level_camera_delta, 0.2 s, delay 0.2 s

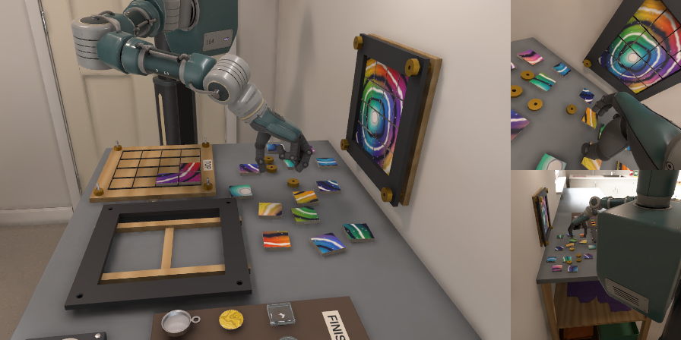R 62 372 747, 4 100 1, 99 -4 12, 62, tips 15 8 124, 24 85 126, 6 85 126, -10 40 66, -21 39 60. Base. Camera 452, 1 46 89, 100 -2 0

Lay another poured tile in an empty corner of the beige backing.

R558513491500500503501t500500500i500500500m500500500r500500499l500500500 B500500500
